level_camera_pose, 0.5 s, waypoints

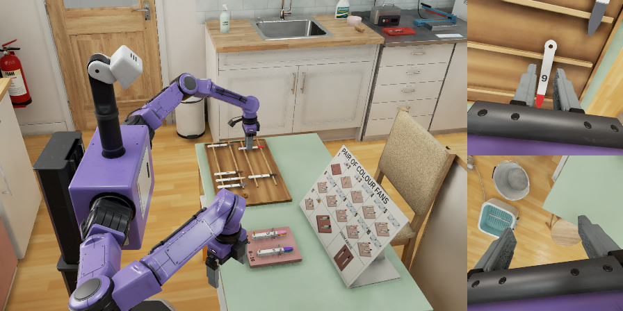R -8 858 739, 0 100 0, 66 0 75, 94. L 80 1073 1672, 0 100 0, -17 0 99, 28. Base. Camera 1910, 1 56 83, 100 -1 0
R498715435500600500566500575094 L520768668500600500483500599028 B500500500

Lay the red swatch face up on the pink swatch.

R498715435500600500566501575094 L520770668500600500482500598028 B500500501
